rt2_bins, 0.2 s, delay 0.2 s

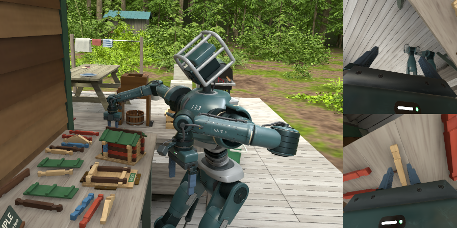R 259 -694 53, -1 0 -100, -78 63 0, 37. L 362 357 238, 0 0 -100, 0 -100 0, 110. Base. Camera 810 1085 722, -46 -84 -29, -88 47 4

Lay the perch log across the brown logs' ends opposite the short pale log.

0 130 128 119 128 128 128 169 128 128 128 128 128 128 0 128 128 128
